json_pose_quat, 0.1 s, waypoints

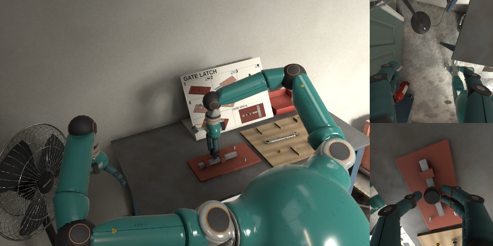R 491 -63 76, -1 0 -100, 92 -40 -1, 37, tips 0 -28 145, 12 27 146, -12 27 146. L 399 423 207, 0 0 -100, 0 -100 0, 126, tips 0 75 145, 12 -74 147, -12 -74 147. Base. Camera -406 544 942, 73 -40 -55, -51 -86 -7
{"right": {"position": [0.491, -0.063, 0.076], "rotation": [0.002, -0.836, -0.549, 0.004], "gripper": 0.037, "thumb": [0.000, -0.028, 0.145], "index": [0.012, 0.027, 0.146], "middle": [-0.012, 0.027, 0.146]}, "left": {"position": [0.399, 0.423, 0.207], "rotation": [0.000, 1.000, 0.000, 0.000], "gripper": 0.126, "thumb": [0.000, 0.075, 0.145], "index": [0.012, -0.074, 0.147], "middle": [-0.012, -0.074, 0.147]}, "base": [0.000, 0.000, 0.000]}

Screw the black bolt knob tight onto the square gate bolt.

{"right": {"position": [0.491, -0.065, 0.077], "rotation": [0.002, -0.594, -0.805, 0.005], "gripper": 0.038, "thumb": [0.000, -0.027, 0.145], "index": [0.012, 0.028, 0.146], "middle": [-0.012, 0.027, 0.147]}, "left": {"position": [0.400, 0.422, 0.207]}}
